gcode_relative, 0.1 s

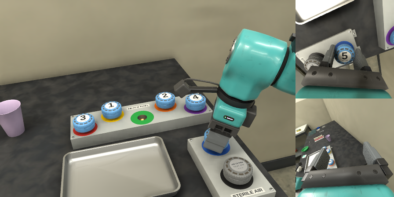R 522 -341 307, 99 -5 -15, -6 -99 -8, 94. L 548 -2 61, 25 -6 -97, -23 -97 0, 51. Camera 624 459 442, 12 -84 -53, -99 -10 -6

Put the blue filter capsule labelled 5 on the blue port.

T2 G91 G1 X0.0 Y0.1 Z0.0 A0.0 B0.0 C-2.0 S40.7
